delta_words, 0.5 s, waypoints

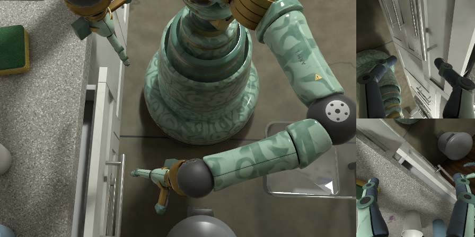R -126 615 318, 0 100 0, 69 0 -73, 83, tips 0 -49 96, 0 49 97. L -73 825 117, -57 81 12, -78 -58 24, 43, tips 0 28 97, 0 -27 97. Camera 1677, -1 96 29, 100 1 0

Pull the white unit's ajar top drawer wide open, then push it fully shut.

R right 0 tipaway 0 L left 4 down 3 away 1 ccw 1 tipleft 1 open 1t500500500i500499500
